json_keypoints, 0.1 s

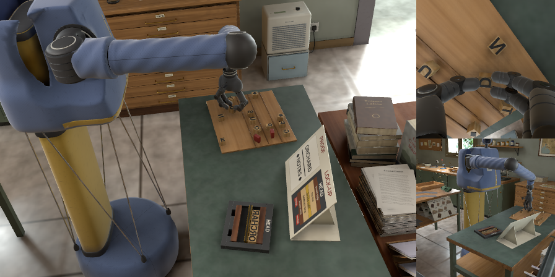R 612 93 38, 1 0 -100, -81 58 0, 19, tips 0 -22 158, 15 19 160, -15 19 160. Camera 592 -1601 1289, -5 77 -64, 100 0 -7
{"arm": {"points": [610.9, 93.0, 157.9, 627.5, 81.9, 38.0, 596.1, 104.6, 37.9], "thumb": [0.0, -21.9, 158.2], "index": [15.2, 19.2, 160.3], "middle": [-15.2, 19.3, 159.8]}}

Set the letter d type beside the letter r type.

{"arm": {"points": [611.3, 86.9, 184.8, 621.4, 80.0, 64.9, 602.7, 94.5, 64.8], "thumb": [0.0, -19.4, 156.7], "index": [15.2, 16.4, 159.3], "middle": [-15.2, 17.3, 159.2]}}
